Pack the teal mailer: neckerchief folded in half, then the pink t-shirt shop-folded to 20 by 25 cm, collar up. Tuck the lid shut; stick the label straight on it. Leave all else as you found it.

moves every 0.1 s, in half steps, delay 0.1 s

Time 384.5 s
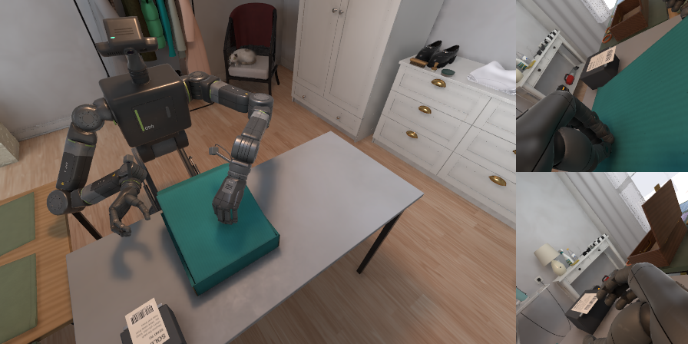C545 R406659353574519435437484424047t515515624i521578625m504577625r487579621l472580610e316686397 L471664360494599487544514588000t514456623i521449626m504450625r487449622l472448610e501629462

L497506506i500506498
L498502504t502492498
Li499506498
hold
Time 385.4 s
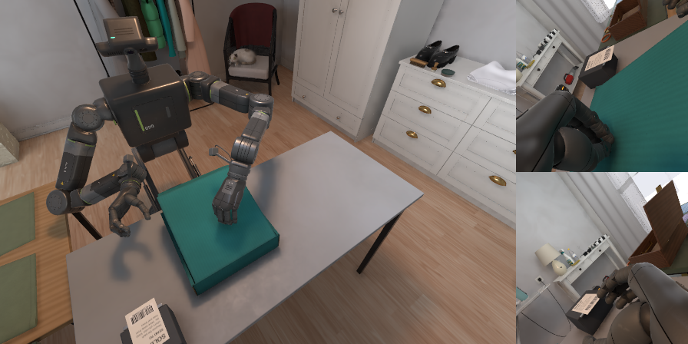C545 R406658353574520436438482423059t515510624i521584625m504584625r487584621l472586609e315685396 L470665361494599488544514589000t514456623i522449625m504450625r487449622l472448610e501629462

R499474492498492512500t500482500i500517500m500517500r500517500l500512496e491472477
R499472490498492514500t500483499i500513500m500517500r500514500l499513494e491472477
R501470490498492516500e493474477
R501466492496492516500i500505499r500506500e493468477
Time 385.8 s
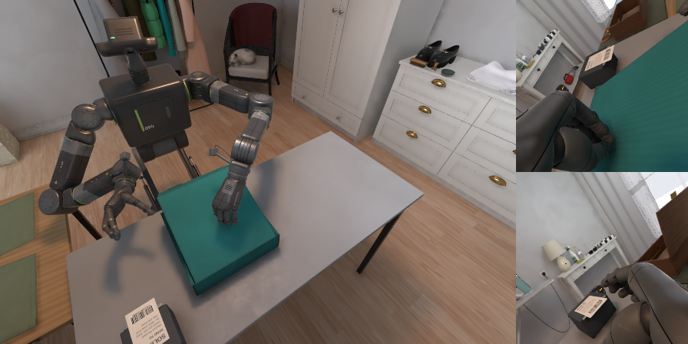C545 R406653351575526439444476421096t515489623i521602625m504604625r487603622l473599605e313679392 L470665361494599488544514589000t514456623i522449625m504450625r487449622l472448610e501629462

R503464494496490518500l499506497
R502466496495488520500
R502466496497488522500
R504468501497488524500
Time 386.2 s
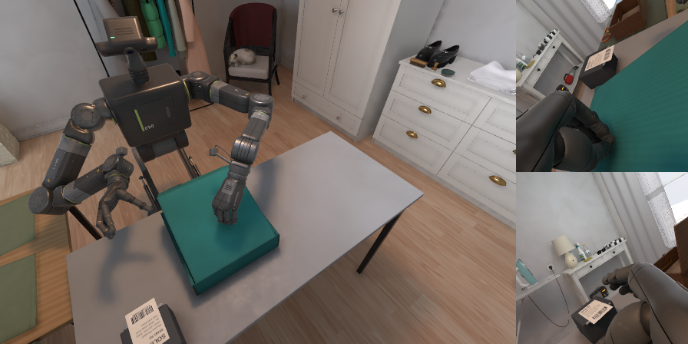C545 R407647349576535444454467417096t515488623i521605624m504606625r487606622l472604602e312673387 L470665361494599487544514588000t514456623i522449625m504450625r487449622l472448610e501629462

R505470505497486526500
R509470509495486526500
R514468514495486526500
R520468519494484528500
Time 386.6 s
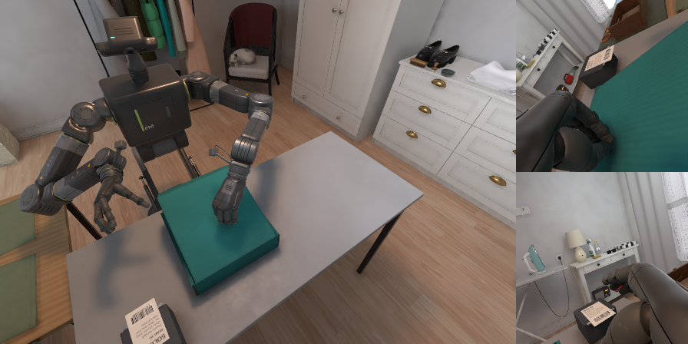C545 R408642351573546450469458415096t515488623i521605624m504606625r487606622l472604602e312666383 L470665360494599488544514589000t514456623i522449625m504450625r487449622l472448610e501629463

R525470523496484530500
R529474526496484530500e534466470
R532476530496484530500e542466469
R534480531494484530500e544470473
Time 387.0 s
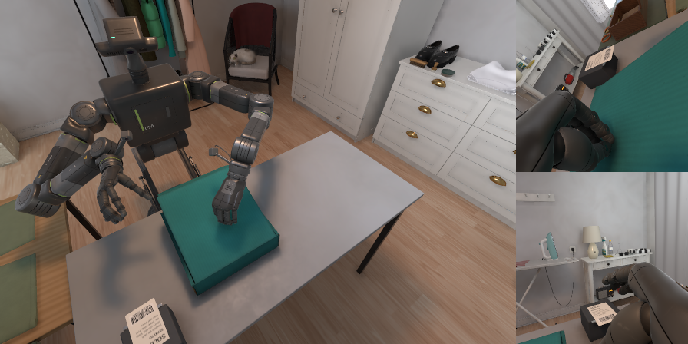C545 R414638356567560457488451414096t515488623i521605624m504606625r487606622l472604602e318660377 L470665360494599488544514589000t514455623i522449625m504450625r487449622l472448610e501629462

R536484533494484530500e547474476
R534490533494484530500
R532494532496484530500
R534496535496484530500
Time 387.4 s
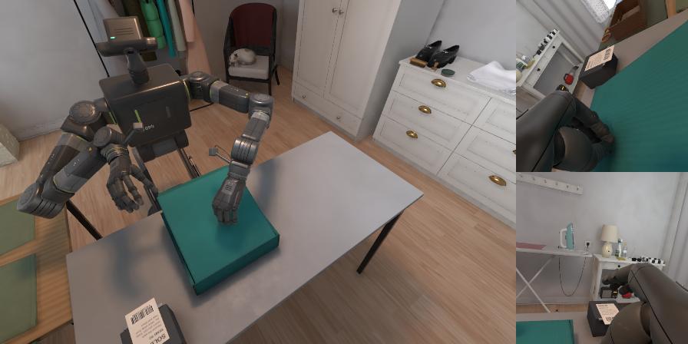C545 R420636362558571461508447415096t515488623i521605624m504606625r487606622l472604602e328654373 L470665360494599488544514589000t514455623i522449625m504450625r487449622l472448610e501629462

R535498539496484528500
R535502543494484528500
R535504545494486528500
R535504545497486526500e558474491
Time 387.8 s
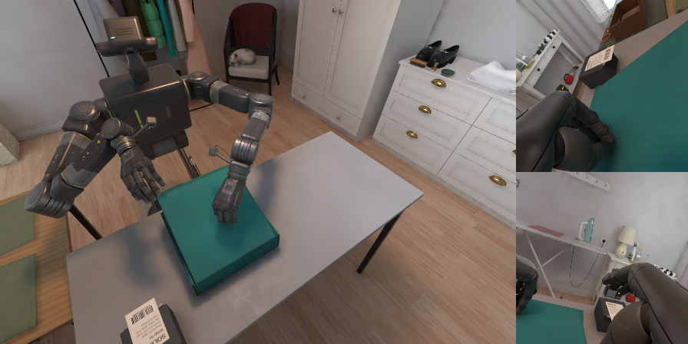C545 R427637369547581464527448419096t515488623i521605624m504606625r487606622l472604602e339650370 L470665360494599488544514589000t514455623i522449625m504450625r487449622l472448610e501629463

R535504543497486526500
R533506540497488524500
R535506541495488522500
R533508539497490520500
